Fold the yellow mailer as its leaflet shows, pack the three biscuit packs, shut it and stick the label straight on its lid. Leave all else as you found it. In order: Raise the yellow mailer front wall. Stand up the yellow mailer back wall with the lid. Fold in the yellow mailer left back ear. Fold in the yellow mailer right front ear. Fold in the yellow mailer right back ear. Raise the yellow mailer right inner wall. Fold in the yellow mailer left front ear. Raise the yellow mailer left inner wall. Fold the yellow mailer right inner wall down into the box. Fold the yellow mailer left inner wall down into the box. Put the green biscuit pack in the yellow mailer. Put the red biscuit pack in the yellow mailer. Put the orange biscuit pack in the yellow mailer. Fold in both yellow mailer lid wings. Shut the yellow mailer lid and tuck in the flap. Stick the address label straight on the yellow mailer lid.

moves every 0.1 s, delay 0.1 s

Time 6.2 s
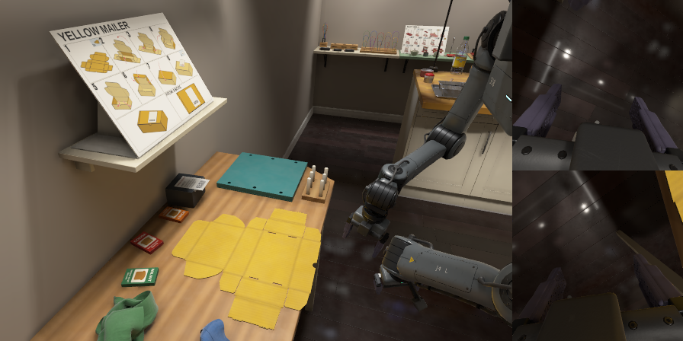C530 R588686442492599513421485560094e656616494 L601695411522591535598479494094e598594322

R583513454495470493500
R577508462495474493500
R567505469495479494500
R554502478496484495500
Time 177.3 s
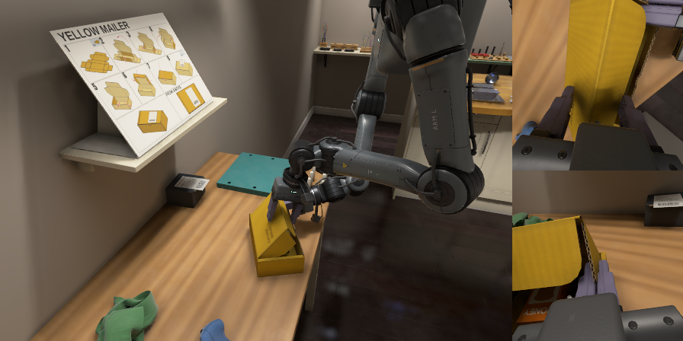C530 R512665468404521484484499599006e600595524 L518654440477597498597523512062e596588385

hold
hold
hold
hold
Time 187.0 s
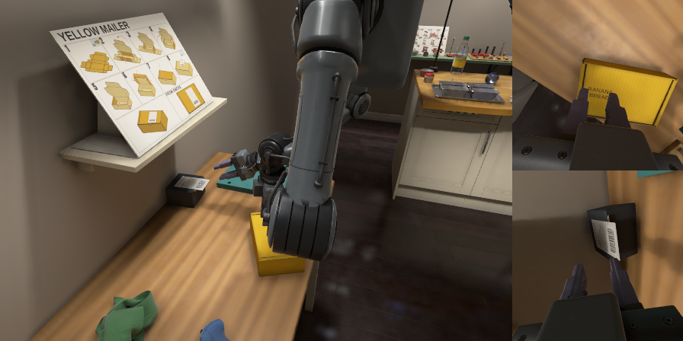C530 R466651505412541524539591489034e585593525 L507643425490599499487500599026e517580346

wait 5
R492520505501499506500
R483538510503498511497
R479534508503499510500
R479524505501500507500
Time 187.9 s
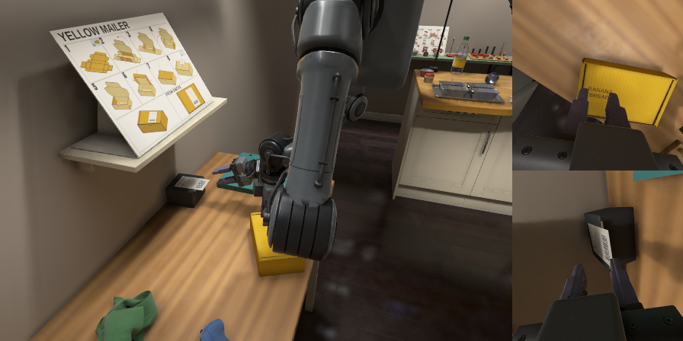C530 R462660508408532524531595492034e579594521 L507643425490599499487500599026e517580346

R480516505501500503500
R480508506
R484503505
R488501503
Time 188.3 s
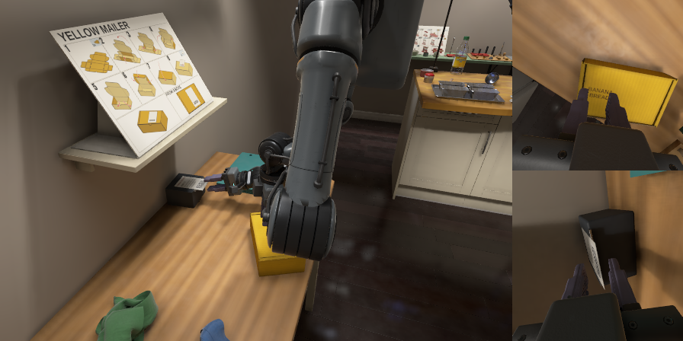C530 R453667510406525524525597494031e566594512 L507643425490599499487500599026e517579346

R494501501
hold
hold
R501500500500500500469
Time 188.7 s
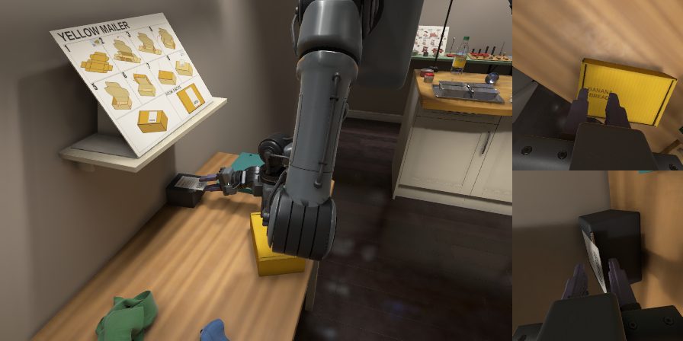C530 R449668511406526524525597494031e562594511 L507643425490599499487500599026e517580346

hold
hold
hold
hold
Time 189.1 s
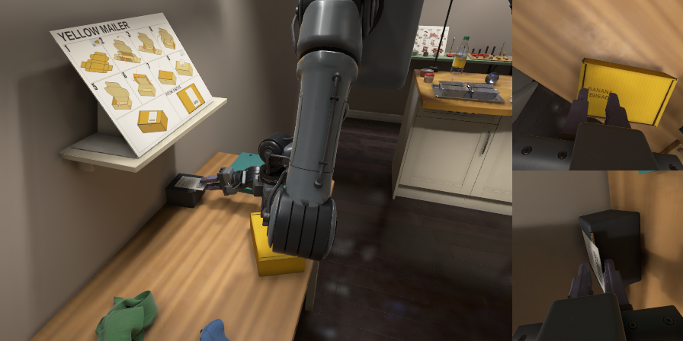C530 R449667511406526524525597494005e563594511 L507643425490599499487500599026e517580346

hold
hold
R504501499
R509498498e509500509
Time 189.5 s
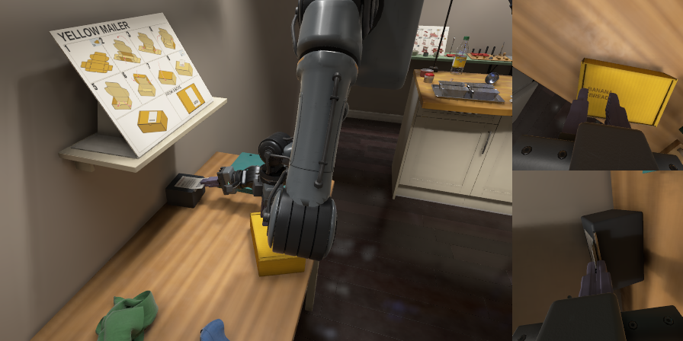C530 R449667511406525524524597494000e563594511 L507643425490599499487500599026e517580346

R518494496
R524489494
R529485492
R532482492
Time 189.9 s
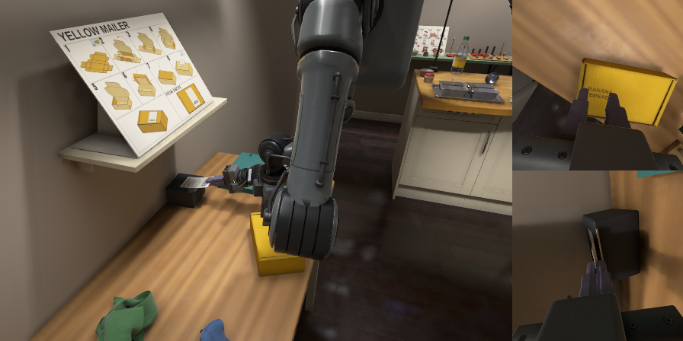C530 R458663509406526524525597494000e575595517 L507643425490599499487500599026e518579346

R521489495
R506496498
hold
hold
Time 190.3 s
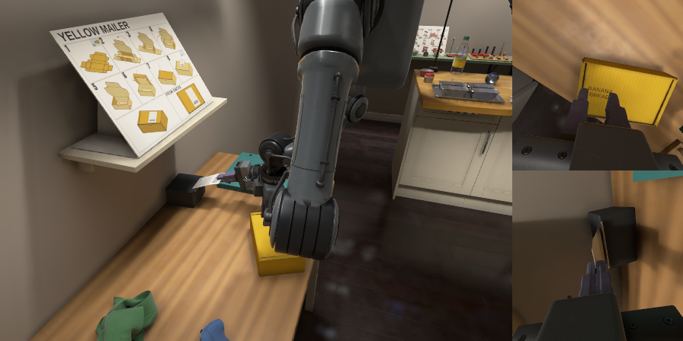C530 R465659507406526524525597494000e581594519 L507643425490599499487500599026e518579346

R521491485501495503500e516497510
R542481468501490505500e533495516
R550482460502490504500e536494510
R545483455502491504500e529495501
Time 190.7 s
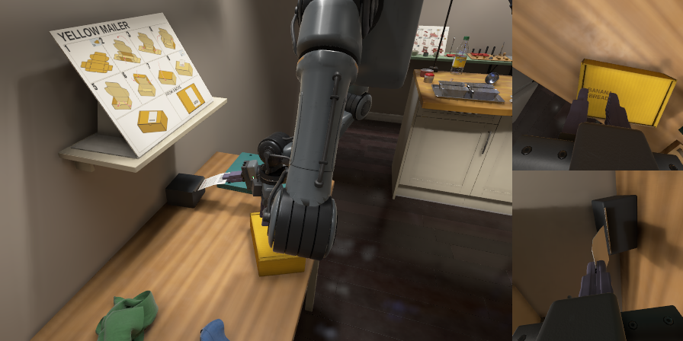C530 R474655500404522517522597496000e588593523 L507643425490599499487500599026e518579346

R542485452501492503500e525495495
R543488452501493502500e523496491
R543491450501493501500e521497488
R542494449500493501500e519497485
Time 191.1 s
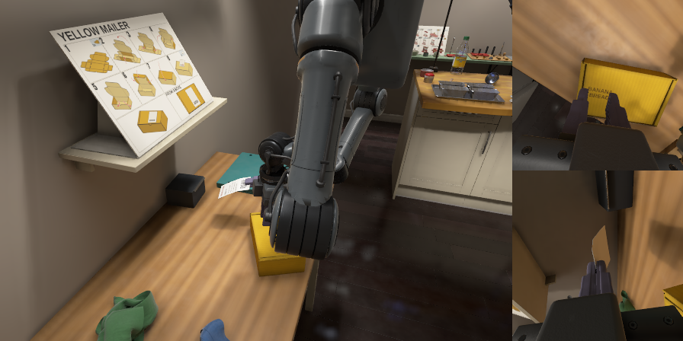C530 R494648479402519506519598501000e600591522 L507643425490599499487500599026e518579346

R541498450500493500500e516497483
R541504451500493498500e514497482
R540515454499492495500e511497481
R536524459498492493500e508498482
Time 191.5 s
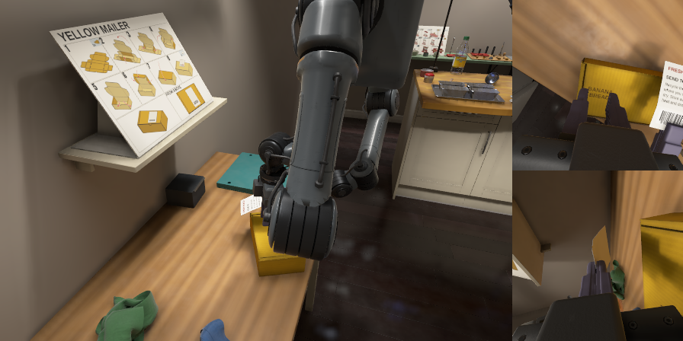C530 R515648454402521493520598503000e609589512 L507643425490599499487500599026e518579346

R521517477499495495500
R506506493
hold
hold
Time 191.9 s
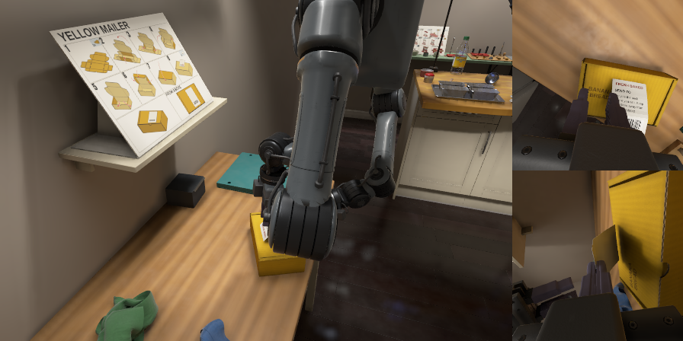C530 R523654446404526487526597504000e610589509 L507643425490599499487500599026e517579346

R499511501 L493514514
R498522502 L485527528
R501523503 L486532532500500500500
R504519501 L486534528
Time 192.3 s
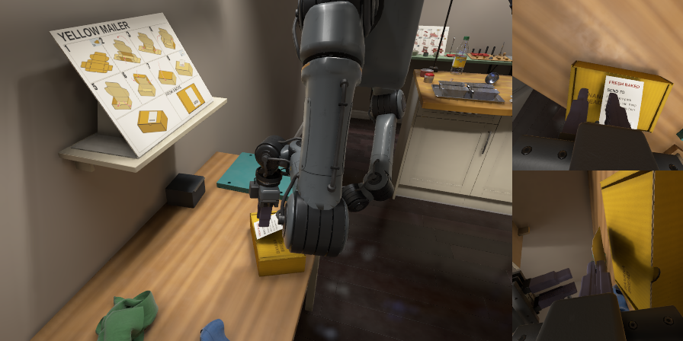C530 R522660446404526487526597504000e608590505 L503650433490600499487500599026e532588359

R506516500 L491538524
R505514501 L496539520e549504542
R503508500 L499529511e529500525
R500502499 L499517502e517498513
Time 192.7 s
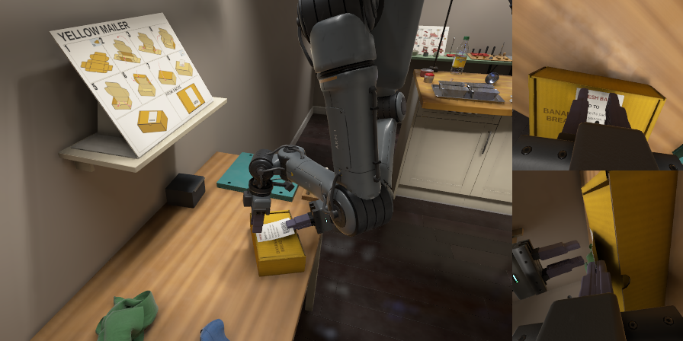C530 R524667447404526487526597504000e606590500 L500667443491600498487500599026e552591377

L500511500
L501507500
L500505501
hold
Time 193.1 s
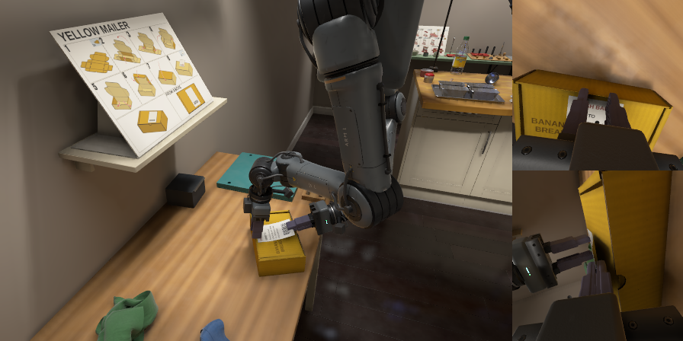C530 R524667446404526487526597504000e606590500 L500670443490599499487500599026e555591379

hold
R500500500500500500514
hold
hold
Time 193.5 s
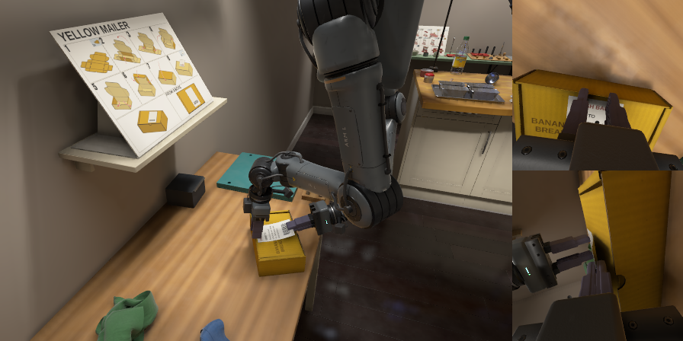C530 R524667446404526487526597504000e606590500 L500670443490600499487500599026e555591379

hold
hold
hold
R501500500
R502498500
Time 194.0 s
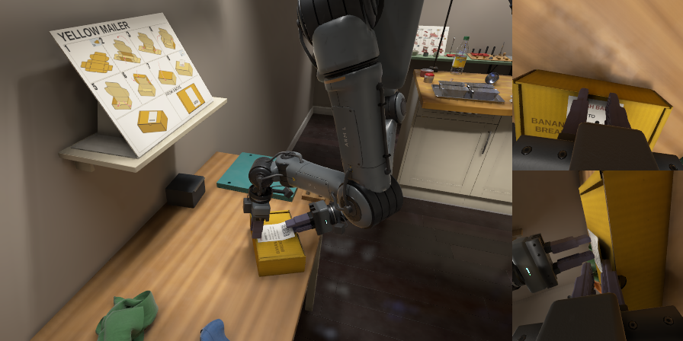C530 R524667446404526487525597504014e606590500 L500670443490600499487500599026e555591379

R508497501
R519497504
R526498505
R526501504
